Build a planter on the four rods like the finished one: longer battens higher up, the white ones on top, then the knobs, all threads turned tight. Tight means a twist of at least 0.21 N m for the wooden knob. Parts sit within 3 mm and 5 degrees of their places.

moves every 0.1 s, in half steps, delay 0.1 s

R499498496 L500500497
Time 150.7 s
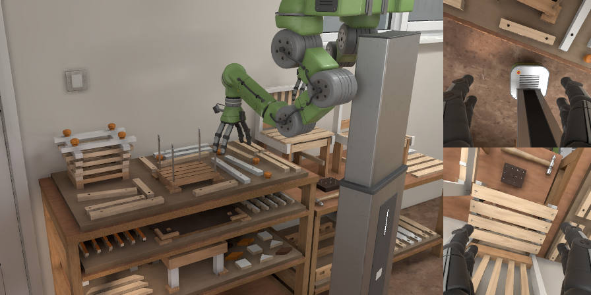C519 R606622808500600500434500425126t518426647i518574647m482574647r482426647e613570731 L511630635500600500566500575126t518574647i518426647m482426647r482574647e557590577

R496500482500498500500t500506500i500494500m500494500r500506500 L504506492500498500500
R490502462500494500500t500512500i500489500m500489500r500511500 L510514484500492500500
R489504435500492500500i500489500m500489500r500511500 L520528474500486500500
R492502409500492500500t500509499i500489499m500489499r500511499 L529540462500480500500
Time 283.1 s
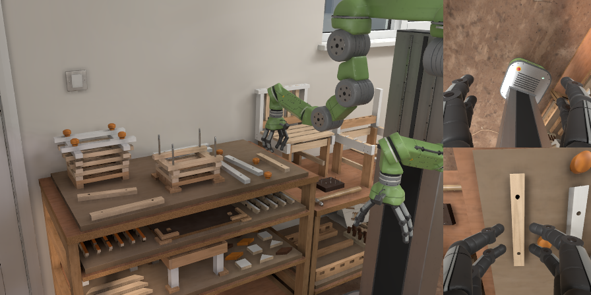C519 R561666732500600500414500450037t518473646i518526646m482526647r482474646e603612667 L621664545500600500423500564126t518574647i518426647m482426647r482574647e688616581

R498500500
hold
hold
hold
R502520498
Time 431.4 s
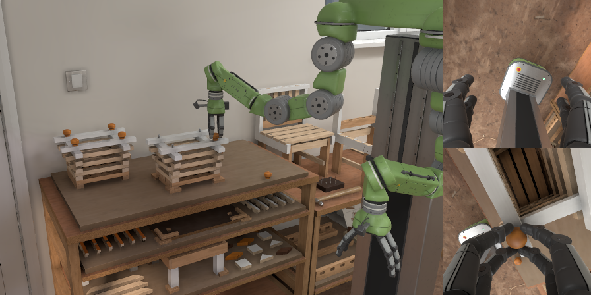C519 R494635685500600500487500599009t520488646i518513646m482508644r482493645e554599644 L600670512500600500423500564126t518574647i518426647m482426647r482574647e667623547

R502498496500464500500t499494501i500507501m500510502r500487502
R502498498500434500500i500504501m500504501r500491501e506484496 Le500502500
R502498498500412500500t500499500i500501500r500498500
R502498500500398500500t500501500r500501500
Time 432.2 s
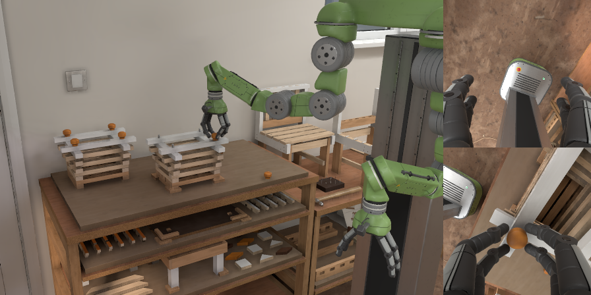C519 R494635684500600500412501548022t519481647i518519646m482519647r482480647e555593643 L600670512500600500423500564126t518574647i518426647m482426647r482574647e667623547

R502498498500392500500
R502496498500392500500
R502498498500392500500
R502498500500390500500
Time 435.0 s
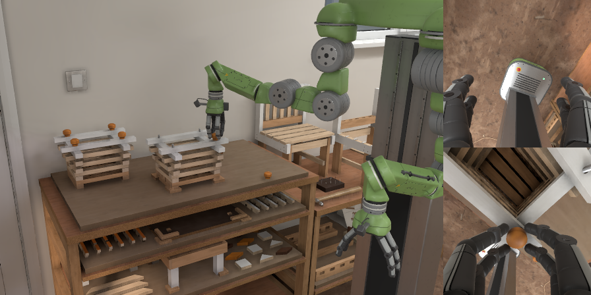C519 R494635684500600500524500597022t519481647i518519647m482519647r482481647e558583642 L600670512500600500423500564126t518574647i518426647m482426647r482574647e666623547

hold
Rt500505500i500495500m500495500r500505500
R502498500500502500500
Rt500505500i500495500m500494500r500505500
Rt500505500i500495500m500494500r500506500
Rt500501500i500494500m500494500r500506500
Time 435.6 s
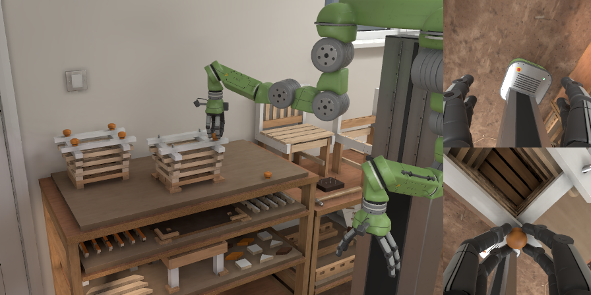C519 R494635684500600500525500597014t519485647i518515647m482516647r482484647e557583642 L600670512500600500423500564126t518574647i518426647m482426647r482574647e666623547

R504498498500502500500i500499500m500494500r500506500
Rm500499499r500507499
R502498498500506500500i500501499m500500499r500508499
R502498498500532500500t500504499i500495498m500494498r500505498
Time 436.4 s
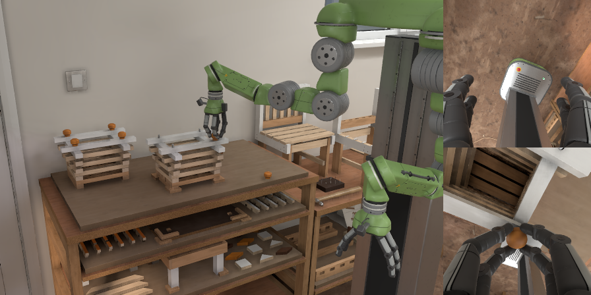C519 R494635684500600500563500578009t519487647i518512647m482510647r482490647e557586642 L600670512500600500423500564126t518574647i518426647m482426647r482574647e666623547

R502498500500610500500t499512495i500483493m500483492r500517492
R500498500500610500500t499513494i500481491m500481491r500519490
R502498500500608500500
R502498500500610500500m500482491r500518491
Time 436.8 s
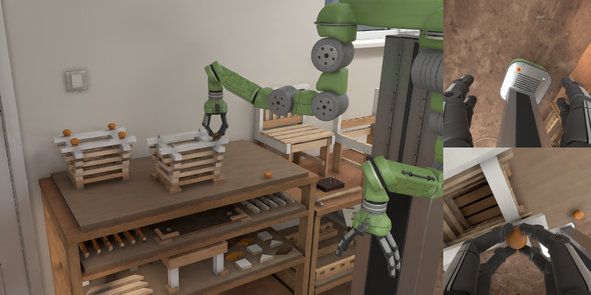C519 R494635684500600500600500508007t519488646i518511646m482509646r482492646e557590642 L600670512500600500423500564126t518574647i518426647m482426647r482574647e666623547

R502498502500610500500
R504498502500608500500
R504498502500610500500e496506502
R504498502500610500500e498498500
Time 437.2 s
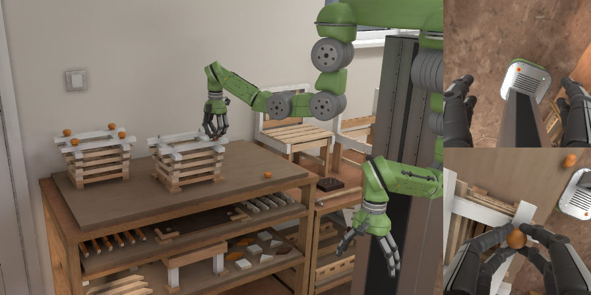C519 R494635684500600500580500441007t519488646i518511646m482507646r482492646e556595643 L600670512500600500423500564126t518574647i518426647m482426647r482574647e666623547

R504498502500608500500e500498500
R506498502500608500500
R506498500500610500500e500502500
R506498500500610500500e502496500
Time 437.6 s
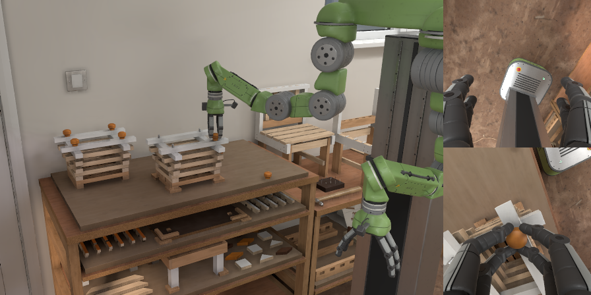C519 R494635684500600500502500400007t519488646i518511646m482507646r482492646e555595643 L600670512500600500423500564126t518574647i518426647m482426647r482574647e666623547

R506498500500610500500e502496500
R506498500500610500500e500500500
R506498500500608500500e500502500
R506498498500608500500e500500500
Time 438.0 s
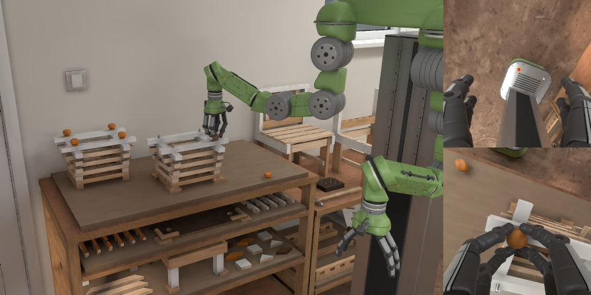C519 R494635684500600500428500431007t519488646i518511646m482507646r482492646e555595643 L600670512500600500423500564126t518574647i518426647m482426647r482574647e667622548

R506498498500610500500e500500500
R506498498500610500500e500500500
R506498498500610500500e500502500
R504498498500610500500e500500500
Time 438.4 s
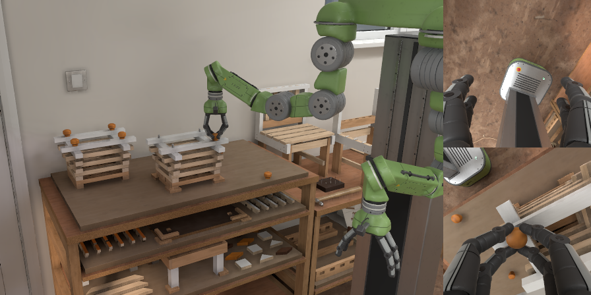C519 R494635685500600500400500505007t519488646i518511646m482507646r482492646e555595643 L600670512500600500423500564126t518574647i518426647m482426647r482574647e667623548

R504498498500608500500
R504498498500608500500e500504500
R504498498500608500500
R502498498500598500500
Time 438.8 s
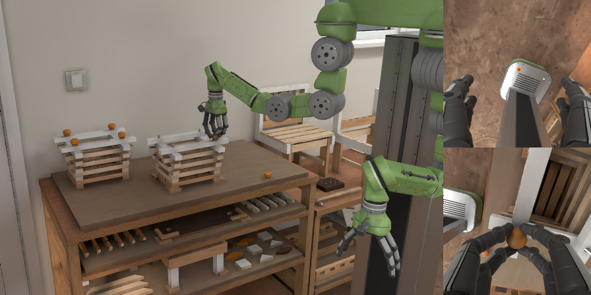C519 R494635685500600500435500576007t519488646i518511646m482507646r482492646e555596643 L600670512500600500423500564126t518574647i518426647m482426647r482574647e667622548

R502498498500582500500
R502498498500548500500
R502498498500518500500
hold
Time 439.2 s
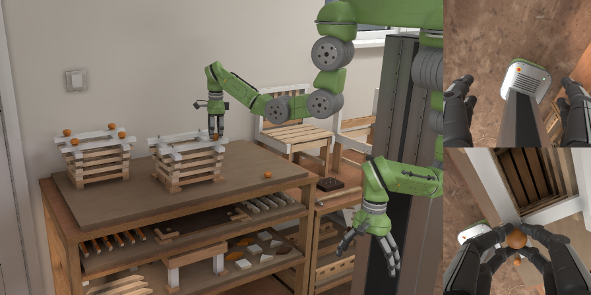C519 R494635685500600500488500599007t519488646i518511646m482507646r482492646e555599644 L600670512500600500423500564126t518574647i518426647m482426647r482574647e667622547

hold
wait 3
R502496496
hold
hold
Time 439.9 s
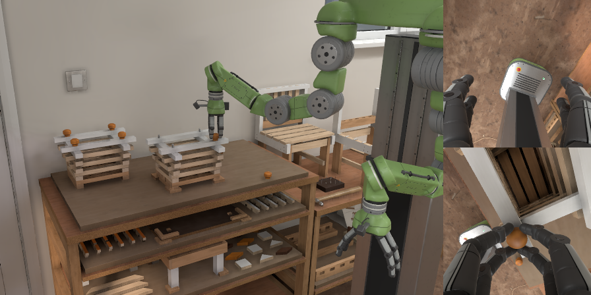C519 R494635684500600500489500599007t519488646i518511647m482507646r482492646e555599644 L600670512500600500423500564126t518574647i518426647m482426647r482574647e667622547

hold
Rt499510495i500483492m500486493r500515492
R502496498500498500500t499503498i500493496m500497497r500505497
Rt499496500i500504499m500508500r500493500
R500496498500494500500t499493501i500507500m500512501r500489501
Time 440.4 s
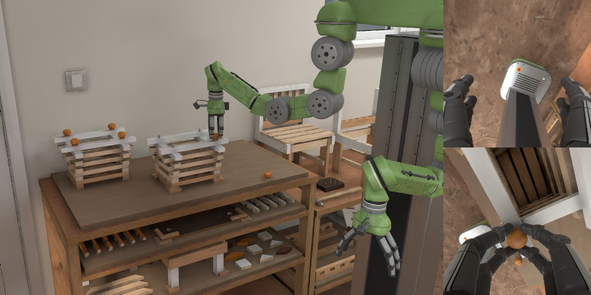C519 R494635684500600500488500599009t519488646i518512646m482507646r482492646e555599644 L600670512500600500423500564126t518574647i518426647m482426647r482574647e667622548

R500496498500466500500t499493501i500507501m500513502r500488501
R502498498500434500500i500506501m500510501r500490501
R504500500500410500500i500503500m500504500r500496500e506478496 Le500502500
R502498500500398500500t500500499i500501500m500500499r500500499
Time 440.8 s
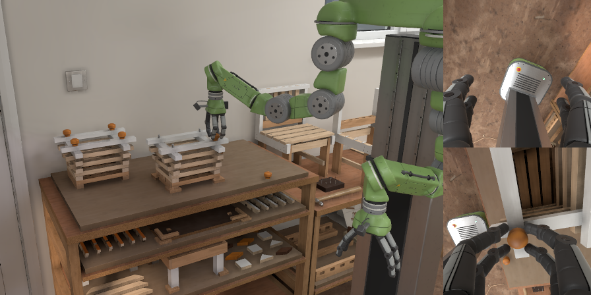C519 R494635684500600500456500590023t518480647i518519647m482520647r482480647e555597643 L600670512500600500423500564126t518574647i518426647m482426647r482574647e667622547

R502496500500392500500t500501500i500499500m500498500r500502500
R502498498500390500500
R502498498500390500500
R502498498500390500500
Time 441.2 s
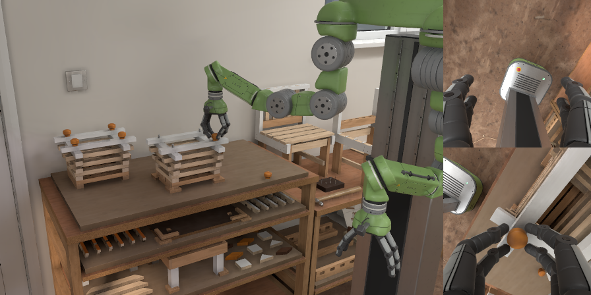C519 R494635684500600500408500540023t518481647i518519647m482520647r482481647e556593643 L600670512500600500423500564126t518574647i518426647m482426647r482574647e667622547

R504498500500392500500e506476496 Le500502500
R504498500500392500500
R502498498500390500500
R502498498500390500500
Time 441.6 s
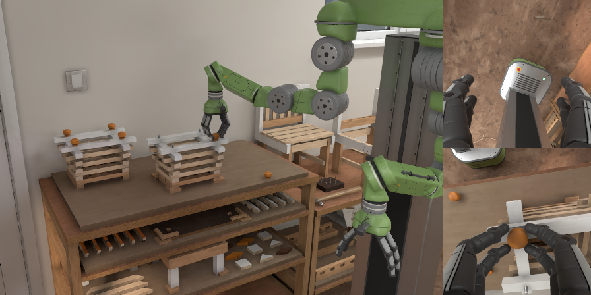C519 R494635684500600500413500451022t518481647i518519647m482519647r482481647e557588642 L600670512500600500423500564126t518574647i518426647m482426647r482574647e667623547

R502498498500390500500
R502498500500390502500
R502498500500390502500
R504498498500392500500e500496500
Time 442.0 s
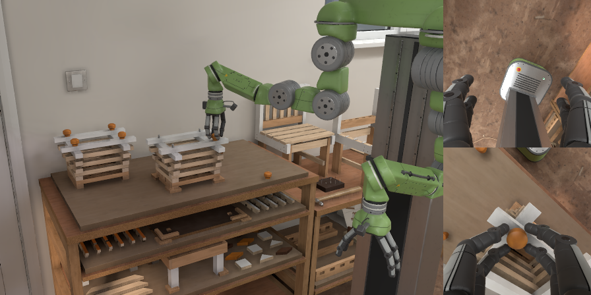C519 R494635684500600500477500403022t518481647i518519647m482519647r482481647e557584642 L600670512500600500423500564126t518574647i518426647m482426647r482574647e667623547

R504498498500392500500
R502496498500390500500e500502500
R502496500500390500500 Le500498500
R502498498500390500500e500502500
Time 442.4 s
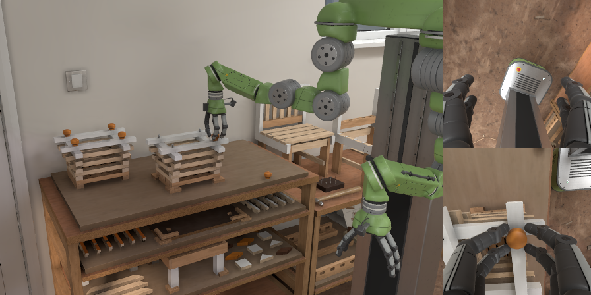C519 R494635684500600500555500417022t518481647i518519647m482519647r482481647e558583642 L600670512500600500423500564126t518574647i518426647m482426647r482574647e666623547

R502498498500390500500 Le500496500
R502500498500390500500e500504500
R502496500500390502500e500508500
R504500500500390500500 Le500498500
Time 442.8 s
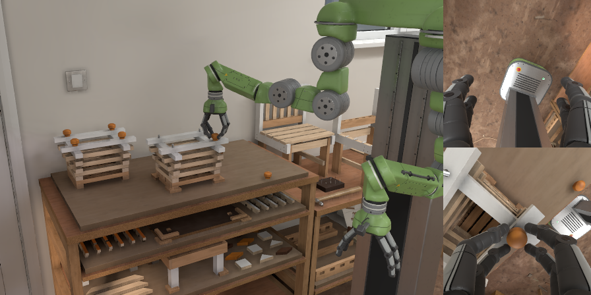C519 R494635684500600500599500484022t518481647i518519647m482519647r482481647e557583642 L600670512500600500423500564126t518574647i518426647m482426647r482574647e666623547

R502496500500390500500e500500500
R502498498500390500500 Le500496500
R502500498500390500500e502504500
R502496498500392502500
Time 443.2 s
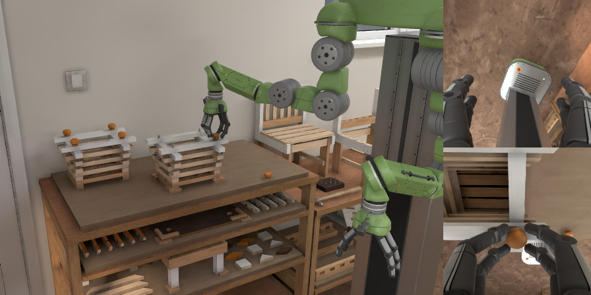C519 R494635684500600500585500553022t518481647i518519647m482519647r482481647e557583642 L600670512500600500423500564126t518574647i518426647m482426647r482574647e666623547

R504498498500402500500e500502500
R502496500500418500500 Le500494500
R502498500500450500500
hold
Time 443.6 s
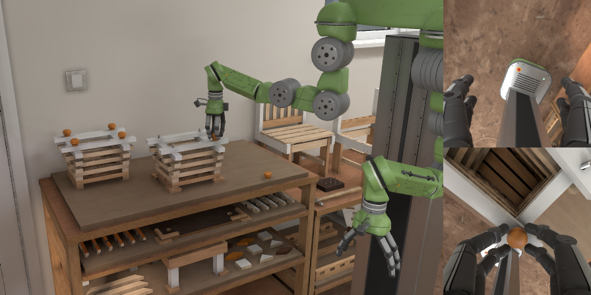C519 R494635684500600500524500597022t518481647i518519647m482519647r482481647e558583641 L600670512500600500423500564126t518574647i518426647m482426647r482574647e666623547

hold
hold
Rt500504500i500497500m500497500r500504500
Rt500506500i500494500m500494500r500506500
hold
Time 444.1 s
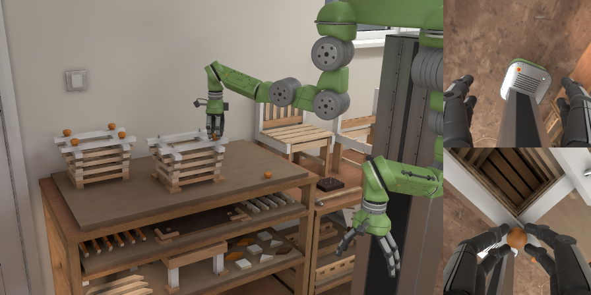C519 R494635684500600500521500598019t518483647i518518647m482518647r482482647e558582641 L600670512500600500423500564126t518574647i518426647m482426647r482574647e667623547

R502498498500502500500t500506500i500494500m500494500r500506500
Rt500506500i500494500m500494500r500506500
Rt500507499i500499499m500494499r500503499
R504498500500502500500t500507499i500500499m500493499r500501499
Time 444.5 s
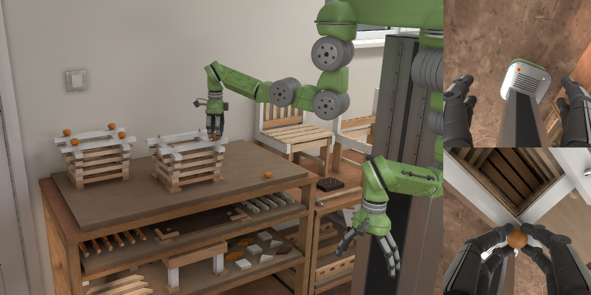C519 R494635684500600500522500598009t519488648i518513648m482513648r482488648e558582641 L600670512500600500423500564126t518574647i518426647m482426647r482574647e667623547

R504500500500508500500t500507499m500492499r500500499
R504498500500532500500
R504498500500562500500t499506497i500495498m500494497r500505498
R502500500500586502500t499511495i500487495m500486493r500514495
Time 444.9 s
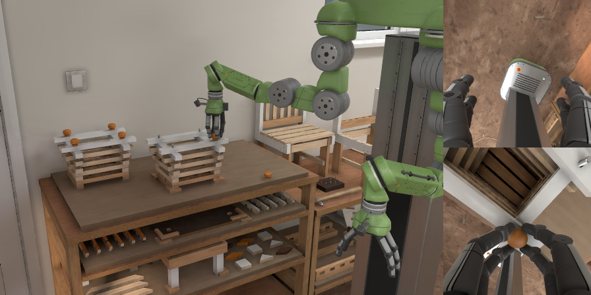C519 R494635684500600500538500592008t520490649i518515647m482511648r482487647e558582641 L600670512500600500423500564126t518574647i518426647m482426647r482574647e667623547

R502500500500602502500t499516491i500479491m500479488r500521490
R504498500500608500500t499517491i500478490m500476487r500522489
R504498500500608500500m500477488
R502498498500608500500i500481491m500478489r500520490
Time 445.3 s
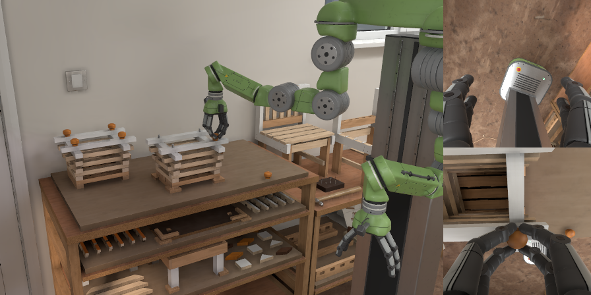C519 R494635684500600500591500541002t520493647i518511646m482509646r482490646e557587642 L600670512500600500423500564126t518574647i518426647m482426647r482574647e667623547

R504498498500608500500
R504498498500608500500
R504498500500608500500
R504498500500608500500
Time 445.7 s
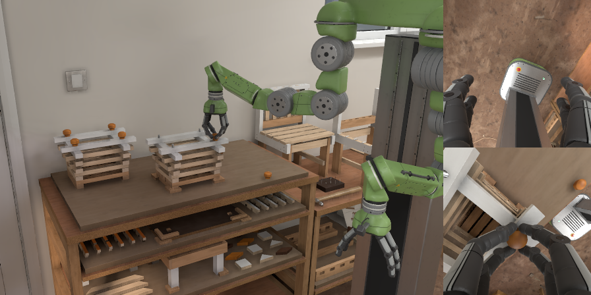C519 R494635684500600500593500463002t520493646i518510646m482509646r482490646e557591642 L600670512500600500423500564126t518574647i518426647m482426647r482574647e667623547

R504498500500608500500t498513493i500483492m500481490r500518491
R504498500500608498500t498512495i500485494m500483492r500516493
R504498500500610498500t498511495i500487494m500485493r500514494e496504502
R504498498500610500500t498512495i500486494m500483492r500516493e500500500
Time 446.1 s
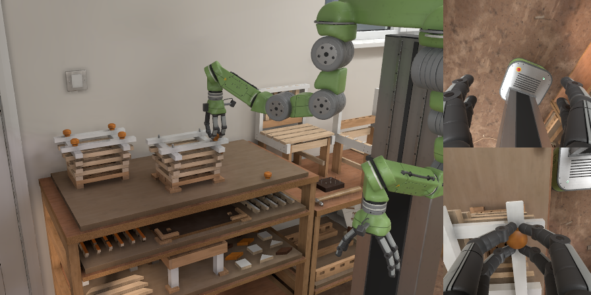C519 R494635684500600500537500407002t520492647i518510646m482509647r482490646e555595643 L600670512500600500423500564126t518574647i518426647m482426647r482574647e667623547

R504498498500610500500t498514493i500483492m500480490r500518491e500502500
R504498498500610500500t498516492i500481491m500478489r500520490e500500500
R504498498500606500500e500498500
R504498498500598500500
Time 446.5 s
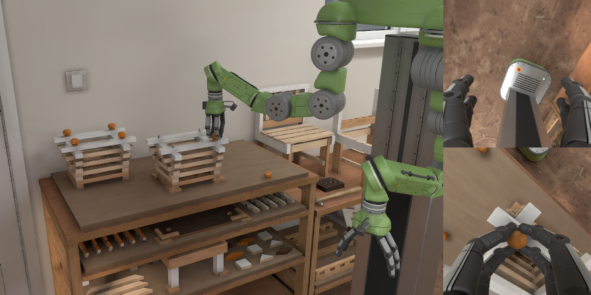C519 R494635684500600500467500405002t520492647i518510646m482510647r482491646e555595643 L600670512500600500423500564126t518574647i518426647m482426647r482574647e667623547

R504498498500584500500e500496500 Le500502500
R504498498500558500500
R504498498500536500500
R504498498500528500500
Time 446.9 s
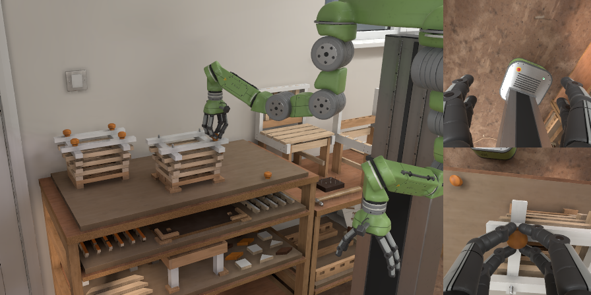C519 R494635684500600500420500440002t520492647i518510646m482510647r482491646e555595643 L600670512500600500423500564126t518574647i518426647m482426647r482574647e667623547

R504498498500524500500
R504498498500518500500
R504498498500512500500
R504498498500508500500e502494500 Le500502500
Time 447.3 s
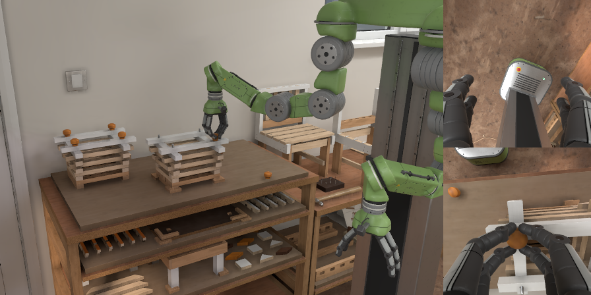C519 R494635684500600500411500454002t520492647i518510646m482510647r482491646e555596643 L600670512500600500423500564126t518574647i518426647m482426647r482574647e667623547

R504498498500508500500e502494500
R504498498500510500500e502496500
R504498498500510500500e502498500
R504498498500508500500e502500500
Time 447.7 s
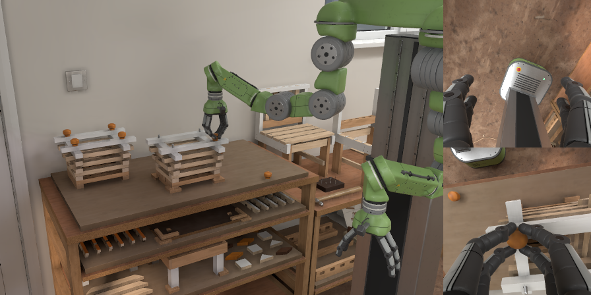C519 R494635684501600500408501461002t520492647i518510646m482510647r482491646e555595643 L600670512500600500423500564126t518574647i518426647m482426647r482574647e667623547

R504498498500508500500
R504498498500508500500
R504498498500510500500
R504498498500510500500
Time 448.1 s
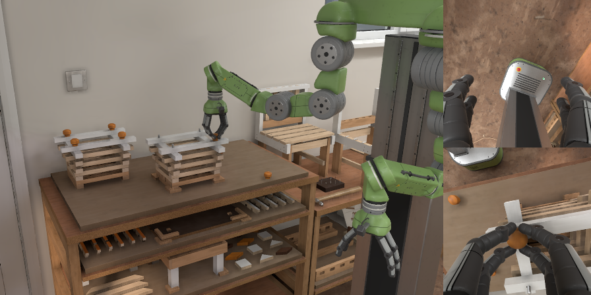C519 R494635684501600500406500465002t520492647i518510646m482510647r482491646e555595643 L600670512500600500423500564126t518574647i518426647m482426647r482574647e667623547

R504498498500510500500
R504498498500514500500
R504498498500520500500
R504498498500524500500e502498500 Le500502500
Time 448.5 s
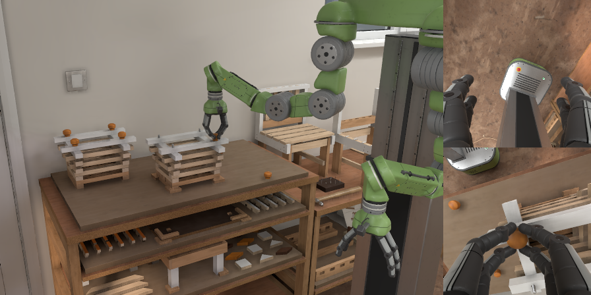C519 R494635684501600500403501474002t520492647i518510646m482510647r482491646e555595643 L600670512500600500423500564126t518574647i518426647m482426647r482574647e667623547

R504498498500526500500
R504498498500524500500i501482491m501478489r501519491
R504498498500524500500i501482491m501478489r501519491
R504498498500524500500i501482491m501478489r501519491
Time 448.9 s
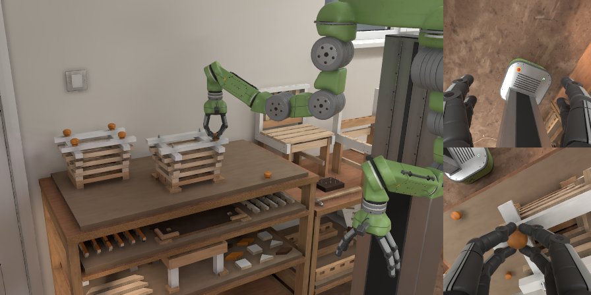C519 R494635684500600500400500491002t520492647i518510646m482510647r482491646e555595643 L600670512500600500423500564126t518574647i518426647m482426647r482574647e666623547

R504498498500524500500i501481491m501478489r501518491e502500500
R504498498500520500500i501481491m501478489r501518491
R504498498500514500500i501481491m501478489r501518491
R504498498500510500500i501481491m501478489r501518491
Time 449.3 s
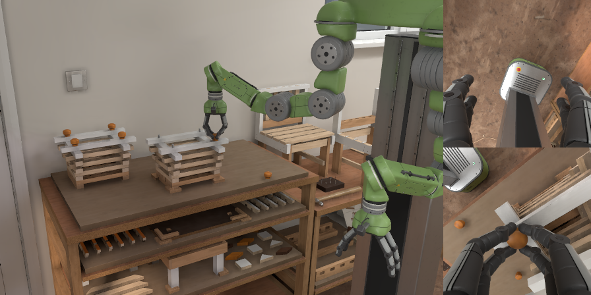C519 R494635684501600500400501506002t520492647i518510646m482510647r482491646e555595643 L600670512500600500423500564126t518574647i518426647m482426647r482574647e667623547

R504498498500508500500i501481491m501478489r501518491e502494498 Le500502500
R504498498500508500500i501481491m501478489r501518491e502494498
R502498498500510500500i501481491m501478489r501518491e502498500
R502498498500510500500i501481491m501477489r501518491e500500500
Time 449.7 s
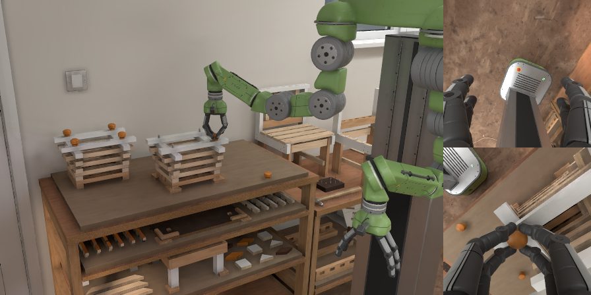C519 R494635684500600500401501511002t520492647i518510646m482510647r482491646e555595643 L600670512500600500423500564126t518574647i518426647m482426647r482574647e666623547

R504498498500510500500t497515493i501482491m501478489r501519491e502502500
R504498498500510500500i502482491m502478489r502519491e502502500
R504498498500510500500i502481491m502477489r502518491
R502498498500510500500i502481490m502477488r502518490
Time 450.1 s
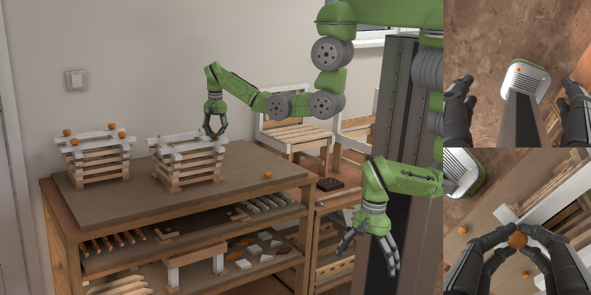C519 R494635684501600500401501517002t520492647i518510646m482510647r482491646e555595643 L600670512500600500423500564126t518574647i518426647m482426647r482574647e666623547

R502498498500510500500i502481490m502477488r502518490
R504498498500516502500i502482490m502477488r502518490
R504498498500522502500i502482491m502477489r502518491
R502498498500518500500i502481491m502477489r502518491
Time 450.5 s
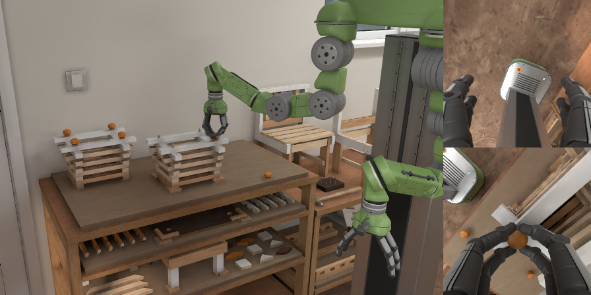C519 R494635684500600500403500526002t520492647i518510646m482510647r482491646e555595643 L600670512500600500423500564126t518574647i518426647m482426647r482574647e666623547

R502498498500512500500i502481491m502477489r502518491
R502498498500510500500i502481491m502477489r502518491e500492500 Le500502500
R502498498500510500500i502481490m502477488r502518490
R502498498500512500500i502481490m502477488r502518490
